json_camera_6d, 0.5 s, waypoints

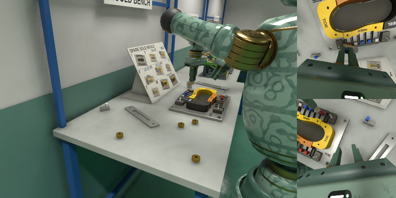R 393 -133 1202, -52 82 25, -13 -37 92, 33. L 244 -113 1105, -3 92 38, -78 22 -59, 12. Base. Camera 409, 3 -93 -37
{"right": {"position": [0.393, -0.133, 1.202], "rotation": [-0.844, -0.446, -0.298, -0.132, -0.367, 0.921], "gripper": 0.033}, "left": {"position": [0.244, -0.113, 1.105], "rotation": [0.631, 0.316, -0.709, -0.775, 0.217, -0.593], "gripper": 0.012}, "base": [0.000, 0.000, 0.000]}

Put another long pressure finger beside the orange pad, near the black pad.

{"right": {"position": [0.289, -0.165, 1.275], "rotation": [-0.541, -0.841, -0.012, 0.473, -0.316, 0.823], "gripper": 0.033}, "left": {"position": [0.320, -0.059, 0.977], "rotation": [-0.183, 0.363, -0.914, -0.983, -0.088, 0.162], "gripper": 0.000}, "base": [0.000, 0.000, -0.001]}
